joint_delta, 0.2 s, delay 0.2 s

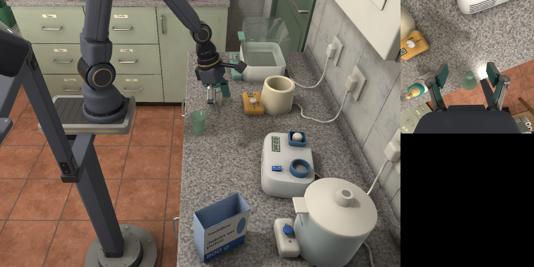R joints -35 12 -29 132 -8 22 37, 461 14 148, 29 -11 -95, -39 -92 -1, 80. Camera 391 -760 743, 1 73 -68, 100 0 1

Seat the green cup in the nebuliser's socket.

R346479441613368451755500
